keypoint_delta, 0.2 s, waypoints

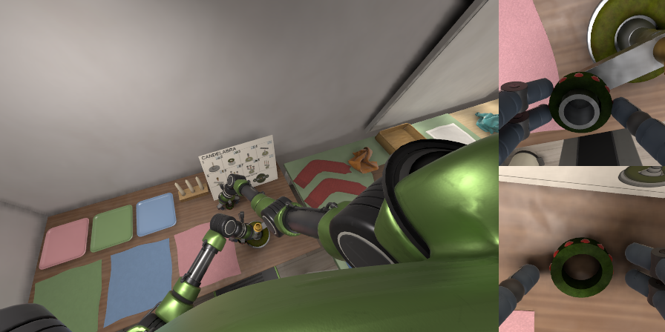R -115 1019 369, 3 100 2, 85 -3 52, 69, tips 0 -43 146, 12 42 146, -12 43 146. L -29 889 162, -4 100 0, 100 4 -1, 45, tips 0 31 145, 12 -31 146, -12 -30 146. Base. Head -20 58. Camera 1039, 0 85 53, 100 0 0

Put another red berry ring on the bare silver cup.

R500500500497501498504501503t500500500i500500500m500500500 L500502500485499500514500499t500490498i500510498m500510498 B500500500 E499500
